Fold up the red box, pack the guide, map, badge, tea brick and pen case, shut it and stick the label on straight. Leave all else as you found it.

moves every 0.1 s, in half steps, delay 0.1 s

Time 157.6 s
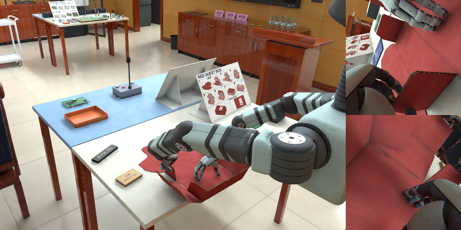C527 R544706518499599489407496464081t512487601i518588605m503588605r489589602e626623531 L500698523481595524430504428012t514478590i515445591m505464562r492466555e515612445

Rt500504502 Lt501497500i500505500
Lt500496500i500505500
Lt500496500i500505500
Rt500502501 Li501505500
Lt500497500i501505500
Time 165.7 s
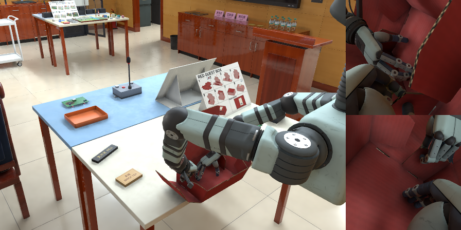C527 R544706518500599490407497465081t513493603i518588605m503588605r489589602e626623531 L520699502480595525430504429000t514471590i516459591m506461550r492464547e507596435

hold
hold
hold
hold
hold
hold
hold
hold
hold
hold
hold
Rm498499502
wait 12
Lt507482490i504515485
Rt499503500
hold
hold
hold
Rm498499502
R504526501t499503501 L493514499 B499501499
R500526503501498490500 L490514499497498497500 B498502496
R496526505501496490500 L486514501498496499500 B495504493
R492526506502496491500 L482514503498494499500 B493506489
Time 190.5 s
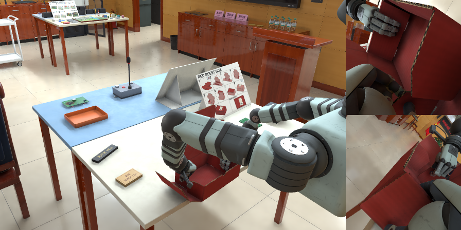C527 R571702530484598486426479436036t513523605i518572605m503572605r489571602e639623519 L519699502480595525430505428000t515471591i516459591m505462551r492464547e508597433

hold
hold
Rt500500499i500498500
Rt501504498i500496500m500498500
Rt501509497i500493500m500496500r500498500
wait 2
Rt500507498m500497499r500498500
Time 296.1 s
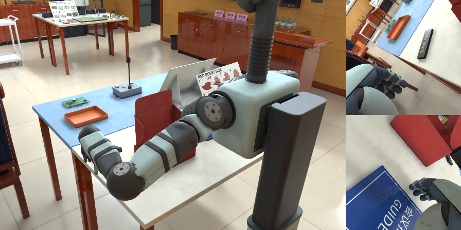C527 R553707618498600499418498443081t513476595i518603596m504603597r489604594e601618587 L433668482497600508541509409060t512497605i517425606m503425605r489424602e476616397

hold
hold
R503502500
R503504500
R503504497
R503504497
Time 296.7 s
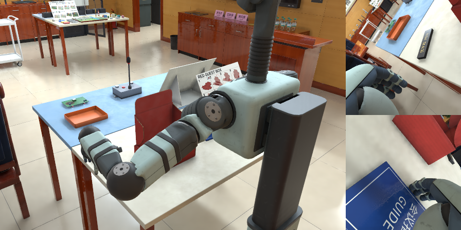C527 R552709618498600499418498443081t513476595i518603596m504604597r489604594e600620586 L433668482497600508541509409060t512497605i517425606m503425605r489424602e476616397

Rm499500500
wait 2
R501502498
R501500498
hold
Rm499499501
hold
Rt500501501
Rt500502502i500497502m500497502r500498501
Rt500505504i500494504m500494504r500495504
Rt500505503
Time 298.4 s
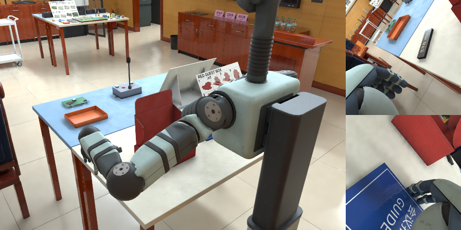C527 R552708618498600499418498443081t513479597i518596601m503601600r489596599e601619586 L433668482497600508541509409060t512497605i517425606m503425605r489424602e476616397

Rt500507503i500493503m500495501r500495503
Rt500512504i500490503m500493501
Ri500490503r500496501
Rt500513505i500489504m500493502r500495501
hold
Rm500495502r500496501
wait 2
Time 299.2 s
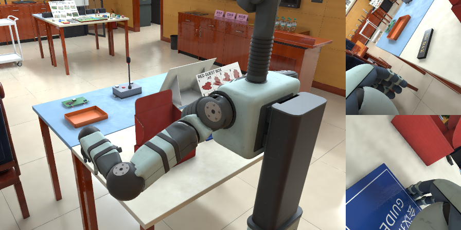C527 R552708618498600499418497443081t513481599i518594602m503597601r489594600e601619586 L433668482497600508541509409060t512497605i517425606m503425605r489424602e476616397

R506502500
R506494500
R506486500
R503476500
R501470498t499511503m500500501r501497501
R501466498t498510503i499491503r501498501
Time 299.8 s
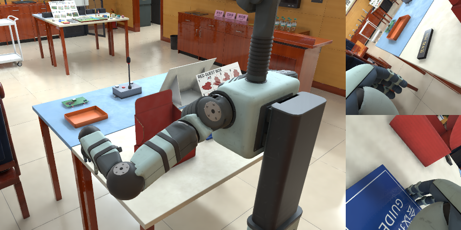C527 R552705618498600499418498443081t513481599i518594602m503595602r489594600e603617587 L433668483497600508541509409060t512497605i517425606m503425605r489424602e476616397

R503478497t498509503i499492503
R501490498t498507502m500499500
Rt498504502i500493503m500499500r500497501
Rt498503500i500494502m500500499
R503496497t499501500m500501499
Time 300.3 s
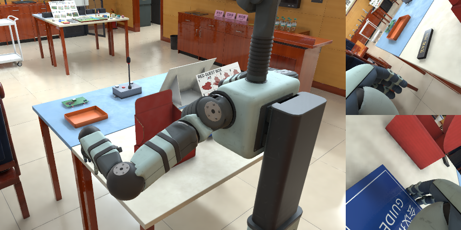C527 R552701618499600499418498443081t513481599i518595602m503596602r490595600e605614588 L433668482497600508541509409060t512497605i517425606m503425605r489424602e476616397

R503480497i500496501m500499500e503496500
R503460500t500503501i500494502r500497501
R501444498t499508503i500491503m500497501r500496501
R501438498t499511504i500489504m500496501
R501432498
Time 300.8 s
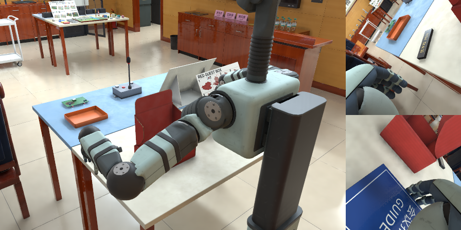C527 R553693618498600500417499444081t513481599i518595601m503595602r489594600e608610589 L433668482497600508541509409060t512497605i517425606m503425605r489424602e476616397

R501436498t499512504
R501458498
R503484497t499510504i499491503m500498501
hold
Rt499508503i499492503
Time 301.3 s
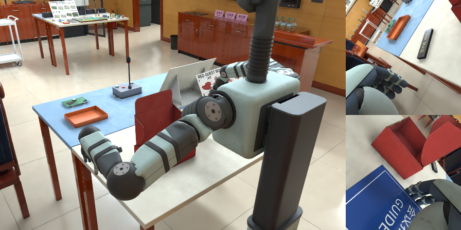C527 R553683618499600500418499443081t513481599i518594602m503595602r489594600e612602590 L433668482497600508541509409060t512497605i517425606m503425605r489424602e476616397

R501498493499502502500t499507502i500494502m500499500r500498501
R498496462499514502500t500505501i500495502m500500499
R496490431500528500500t500502501i500496502m500501500
R496484412500536500500m500499500r501496501
R494482405500538500500t499504502i500492503m500498501
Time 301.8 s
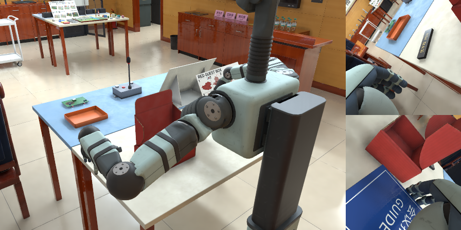C527 R552682609499600499411499455081t513481599i518595601m503596602r489595600e621603589 L433668483497600508541509409060t512497605i517425606m503425605r489424602e476616397

R491486403500536500500t498504501i500494502r501497501
R488488403499536502500t498503501i500496501m500499500r500499501
R486492405499536502500i500497501e536512486
R488494406500536500500t499503501r500497501e521514491
R487498407500536500500t500505502i500495502r500496501e504514498
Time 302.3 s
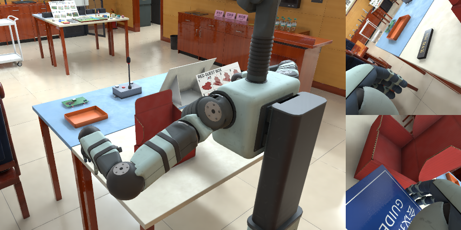C527 R548679584498600500401498486081t512480599i518594602m503595602r489594600e637605584 L433668482497600508541509409060t512497605i517425606m503425605r489424602e476616397

R481498411499536502500t500506502i500494502e481514504
R468500418499538502500m500498501e451518514
R454500424500538500500r500497501e421524522
R442500432501536498500t499507503i499493503e386524524
R434498436500536500500m500497501
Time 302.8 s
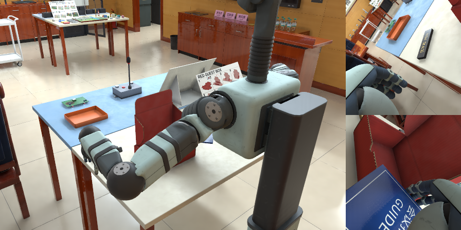C527 R540679563498600500402498520081t513481599i518594601m503595602r489594600e629610586 L433668482497600508541509409060t512497605i517425606m503425605r489424602e476616397

R428498439500536500500
R430500443500538500500t499506502i500494502m500499500
R426498458500538500500t499504501i500496501e314478460
R421498475500538500500t499503501i500497501e335460444
R419498497500538500500t499502500i500497501r501498501e367446440
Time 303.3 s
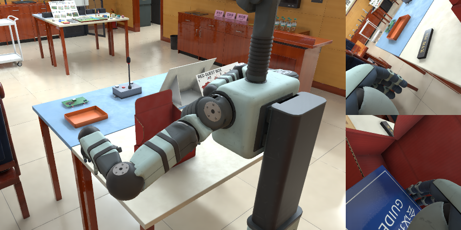C527 R520679550498600500413498550081t513481599i517594602m503595602r489594600e586610586 L432668482497600508541509409060t512497605i517425606m503425605r489424602e476616397

R416498513500538500500t499503501i500496502e390438438
R414500524500538500500t499504502i500495502r501497501e407444434 Le499498502
R416500525500536500500t498504502r500496501e418454433
R445496516502524501500e449474452
R482498506t499504501i500497501r500497501e478492479
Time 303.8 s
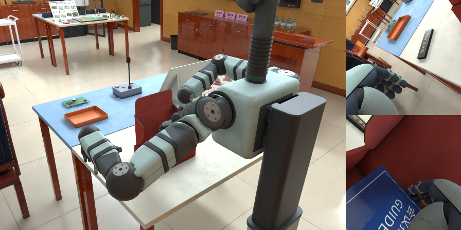C527 R498680554499600501434498575081t513480599i518594602m503595602r489593601e558596570 L433668482497600508541509409060t512497605i517425606m503425605r489424602e476616397

Rr500498501
Rt499503500
Rt499503501
Rt498505502i500494502m500498501r501496501
R501510498t498508503i500492503m500496501r501495502
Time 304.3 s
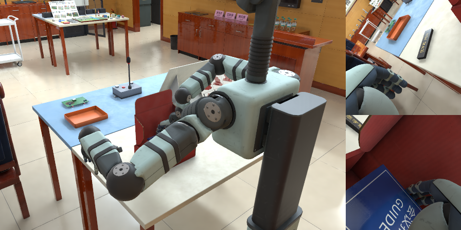C527 R497680554498600502436498577081t513481598i518595601m503595602r489594600e555595567 L433668482497600508541509409060t512497605i517425606m503425605r489424602e476616397

R501536498t498510504i500491503
R503560500t499510503i500492503r500496501
R504574498t499508503i500493503r500495501
R504574501t500507502i500494502
R504570501t499505502i500494502m501497501r500496501
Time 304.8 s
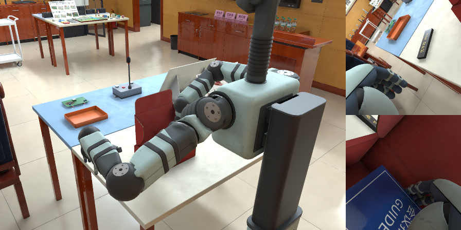C527 R497691554499600502436498576081t513481599i518594602m503595602r489594600e554602566 L433668482497600508541509409060t512497605i517425606m503425605r489424602e476616397

R504558498t498504501i500495502m501498501r500498501
R504542498t498503501i500496502
R503524500
Rt498502500m500499500r501496501
Rt499501500i500496501
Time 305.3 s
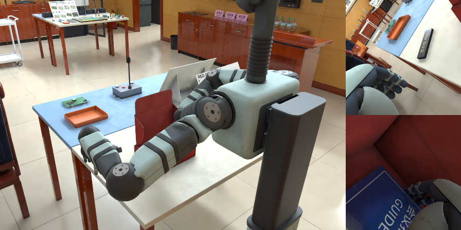C527 R497705554498600502436498576081t513481599i518595602m504595602r489594600e553610564 L433668482497600508541509409060t512497605i517425606m503425605r489424602e476616397

Ri500497501m500500499r500497501
Rt499500500r500498501
Rt499502500i500496501m500499500
Rt499505502i500494502m500498501r500497501
R504498501t499508503i500493503m500497501r500496501
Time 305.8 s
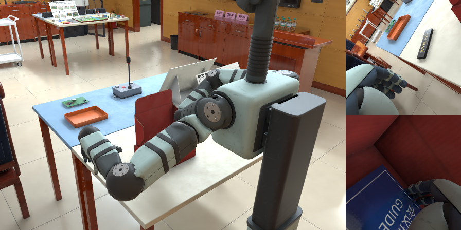C527 R497704554498600502435498576081t513481598i518595601m504595602r489594600e553610564 L433668482497600508541509409060t512497605i517425606m503425605r489424602e476616397

Rt499511504i500491503m500496501r500495501
hold
Rt498509503r501496501
Rt498508503i500493503r501497501
Rt499507503i500494503m500498501r500498501
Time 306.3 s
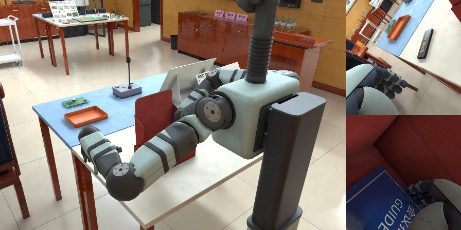C527 R497705554498600502436498576081t513481599i518594602m503595602r490594600e553610564 L433668482497600508541509409060t512497605i517425606m503425605r489424602e476616397

Rt500503501i500498501m500499500r500499500
Rt501500500i500500499m500501500r499500500
Rt500500499i500501499m500501499
Rt499499499m500501499r500501499
Rt499499499i500501499m500501499r500501499
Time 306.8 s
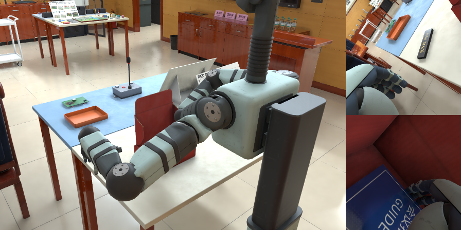C527 R497704554498600502436498576081t514480598i518596601m503596602r489595600e553610564 L433668482497600508541509409060t512497605i517425606m503425605r489424602e476616397

Rt499497498i500502498m500503498r500503498
Rt499496498i500506496m500505497r500507495
Rt500498498m500505497
hold
hold
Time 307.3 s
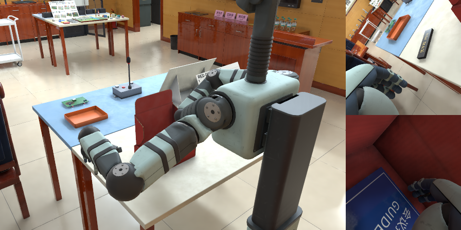C527 R497704554498600502435498576081t512476596i518601597m503601598r489601595e553610564 L433668482497600508541509409060t512497605i517425606m503425605r489424602e476616397

hold
R502468501 L504498493
R503436500e506464515 L505498488
R506414500e509452518
R514412496500496500500 L505500497499498502500
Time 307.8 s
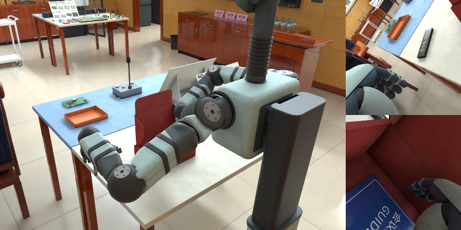C527 R497696554498600502435498576081t512477596i518601597m503602598r489602594e554607565 L433668481497600508541509409060t512497605i517425606m503425605r489424602e477617396

R531424492500488500500
R551442486498480499500
R575460480498472499500
R592476478500466500500e555476547
R597486488500464500500e575484553
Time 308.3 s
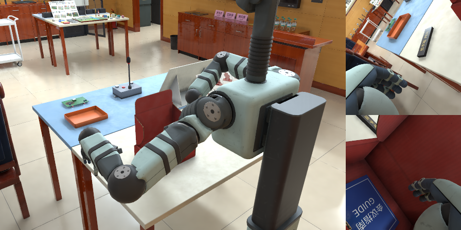C527 R509681551498600501424498565081t512477596i518601597m503602598r489602594e561593573 L433668481496600508542509409060t512497605i517425606m503425605r489424602e477617396

R593490505500462500500e602492565
R587494527498462499500e646500572
R583496547498462499500e681508565
R580498560500462500500e698516542
R576498565500462500500e690516514
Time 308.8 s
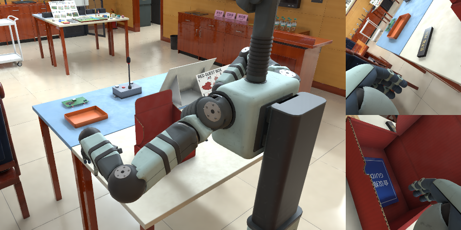C527 R532679556499600501407499536081t512477596i518601597m503602598r489602594e592592588 L433668481496600508542509409060t512497605i517425606m503425605r489424602e477617396

R568498568499462502500
R557498575500462500500
R543500586502462501500
R530502594502460501500
R528502594500460500500
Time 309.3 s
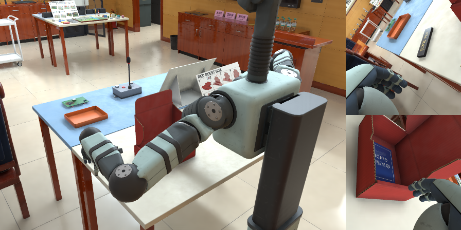C527 R547679576499600501400499503081t512477596i518601597m503602598r489602594e630594587 L433668481496600508542509409060t512497605i517425606m503425605r489424602e477616396

R532502590498462499500
R546504581500462500500
R561506570500462500500
R573508565501462498500e507500498
R579508562501462498500
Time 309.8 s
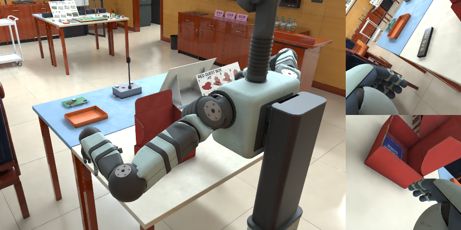C527 R559680598499600500405499468081t512477596i518601597m503602598r489602594e634592585 L433668481496600508542509409060t512497605i517425606m503425605r489424602e477616396

R580508560500464500500
R580508560500462500500
R580510560500462497500
R573508556500464497500
R547504534500478500500
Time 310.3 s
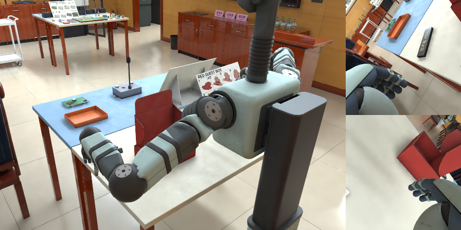C527 R580682614500600500421500439081t512477596i518601597m503602598r489602594e631591586 L433668481496600508542509409060t512497605i517425606m503425605r489424602e477617396

R519500511500492500500
hold
hold
R500500497
hold
